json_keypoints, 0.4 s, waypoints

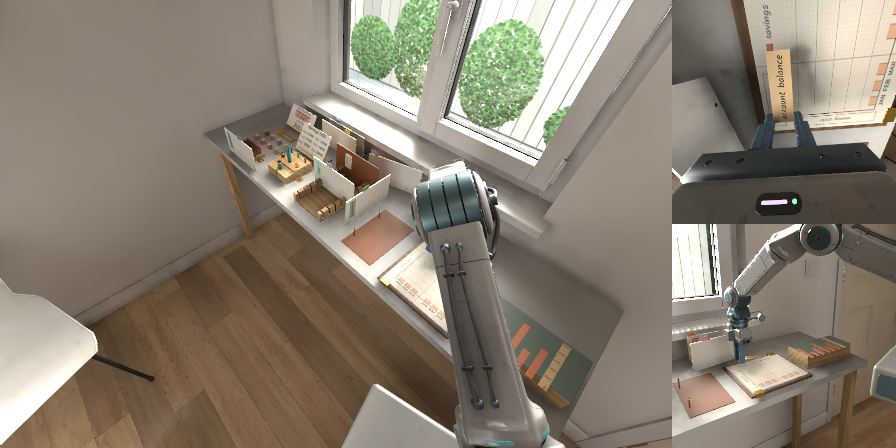R 631 248 812, 1 3 -100, -96 27 0, 28. Base. Camera -9 192 1540, 57 36 -74, 53 -85 0
{"arm": {"points": [630.4, 244.5, 931.8, 654.1, 241.8, 811.8, 608.3, 254.8, 812.0]}, "base": [0.0, 0.0, 0.000]}

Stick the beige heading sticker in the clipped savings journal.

{"arm": {"points": [646.5, 267.8, 925.6, 669.0, 265.0, 805.7, 625.7, 277.3, 805.7]}}
